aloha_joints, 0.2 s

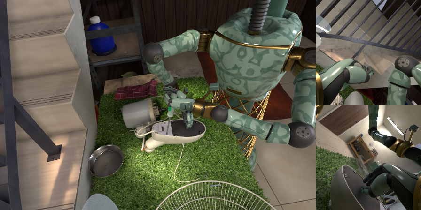R joints 104 17 -13 133 -71 83 -36, 286 -112 102, 36 36 -86, 37 79 48, 7, tips 14 30 104, 18 50 105, 4 50 105. L joints 65 17 93 104 -45 10 18, 324 -178 298, -41 -91 4, -91 41 -8, 0, tips 30 -58 87, 17 -34 57, 4 -35 56. Torso joints 472. Camera 730 144 740, -52 -48 -71, -60 79 -10
[1.127, 0.293, 1.619, 1.817, -0.788, 0.171, 0.314, 0.00, 0.030, -0.058, 0.087, 0.017, -0.034, 0.057, 0.004, -0.035, 0.056, 1.811, 0.303, -0.228, 2.316, -1.241, 1.455, -0.631, 0.09, 0.014, 0.030, 0.104, 0.018, 0.050, 0.105, 0.004, 0.050, 0.105, 0.472]

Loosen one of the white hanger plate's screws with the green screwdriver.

[0.996, 0.235, 1.893, 1.579, -0.800, -0.461, 0.195, 0.00, 0.028, -0.061, 0.085, 0.018, -0.036, 0.052, 0.005, -0.038, 0.054, 1.791, 0.302, -0.218, 2.288, -1.232, 1.447, -0.624, 0.37, 0.011, 0.008, 0.106, 0.018, 0.049, 0.105, 0.004, 0.050, 0.105, 0.472]
